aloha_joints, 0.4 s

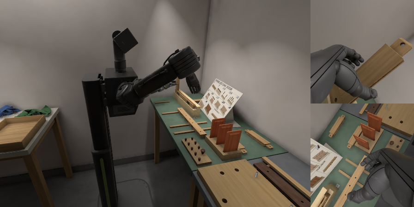R joints 134 38 -112 118 -82 70 -3, 491 -69 348, 44 65 -62, 17 -74 -65, 63, tips 13 1 104, 18 77 106, 3 77 106, -10 77 102, -23 78 90. L joints 13 38 11 77 -17 -12 138, 622 562 181, 98 -19 -1, -19 -98 -4, 64, tips 12 -1 104, 18 -77 106, 4 -77 105, -11 -77 102, -23 -76 91. Torso joints 790. Base. Camera 14 -938 640, 23 89 -39, 97 -25 0
[0.232, 0.667, 0.184, 1.349, -0.301, -0.215, 2.408, 0.79, 0.012, -0.001, 0.104, 0.018, -0.077, 0.106, 0.004, -0.077, 0.105, -0.011, -0.077, 0.102, -0.023, -0.076, 0.091, 2.336, 0.658, -1.948, 2.056, -1.437, 1.225, -0.058, 0.78, 0.013, 0.001, 0.104, 0.018, 0.077, 0.106, 0.003, 0.077, 0.106, -0.010, 0.077, 0.102, -0.023, 0.078, 0.090, 0.790, 0.000, 0.000, 0.000]

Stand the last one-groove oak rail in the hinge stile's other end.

[0.093, 0.703, 0.247, 1.457, -0.290, -0.228, 2.460, 0.77, 0.012, -0.001, 0.105, 0.017, -0.077, 0.106, 0.003, -0.076, 0.106, -0.011, -0.077, 0.102, -0.023, -0.077, 0.091, 2.335, 0.658, -1.949, 2.055, -1.438, 1.225, -0.059, 0.78, 0.013, 0.001, 0.104, 0.018, 0.077, 0.106, 0.003, 0.078, 0.106, -0.010, 0.078, 0.102, -0.023, 0.077, 0.091, 0.790, 0.000, 0.000, 0.000]
